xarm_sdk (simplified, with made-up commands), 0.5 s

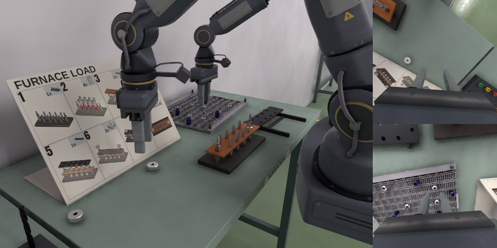R 557 -174 92, 0 0 -100, 9 100 0, 25. L 460 291 146, 0 0 -100, -40 92 0, 44. Base. Camera 100 716 418, 47 -79 -39, -86 -51 -1
right.set_servo_cartesian([557.0, -174.0, 91.7, 179.8, 0.0, 174.9])
right.set_gripper_position(192)
left.set_servo_cartesian([459.8, 291.1, 146.0, -179.8, -0.1, -156.6])
left.set_gripper_position(341)
base.move(0.0, 0.0, 0.0)

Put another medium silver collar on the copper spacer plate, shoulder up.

right.set_servo_cartesian([557.0, -174.3, 57.0, 179.8, -0.1, 174.9])
left.set_servo_cartesian([459.6, 291.4, 146.0, -179.8, -0.1, -156.6])
base.move(0.1, -0.1, 0.0)
